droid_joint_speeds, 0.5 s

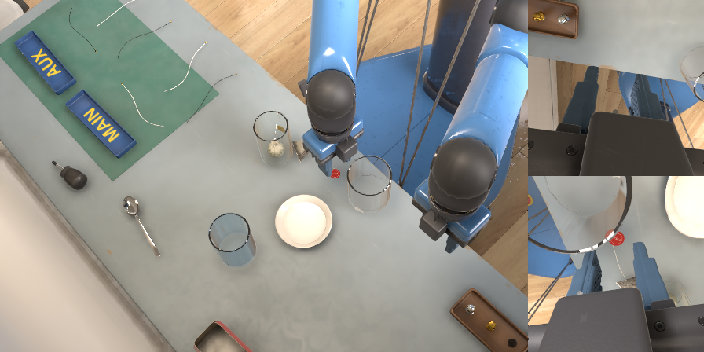R joints -43 25 58 0 -83 -44, 447 122 58, 0 0 -100, 100 -7 0, 35. L joints 22 10 102 0 -112 -22, 459 370 180, 0 0 -100, 0 -100 0, 35. Torso joints 765. Camera 813 534 1161, -21 -39 -90, -74 66 -12

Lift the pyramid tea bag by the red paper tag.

[0.00, 0.11, -0.41, 0.00, 0.30, -0.01, 0.69, 0.00, 0.00, 0.00, 0.00, 0.00, 0.00, 0.62, 0.000]
